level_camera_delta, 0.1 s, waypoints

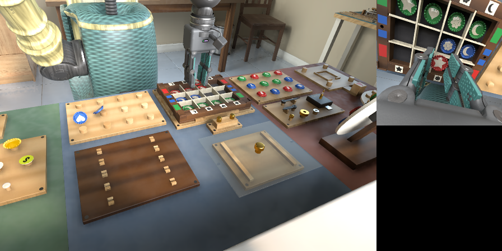R 46 319 651, -1 100 0, -91 -1 -42, 30. Camera 381, 4 61 79, 100 -7 0

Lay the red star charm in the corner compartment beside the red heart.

R542500532501501499495
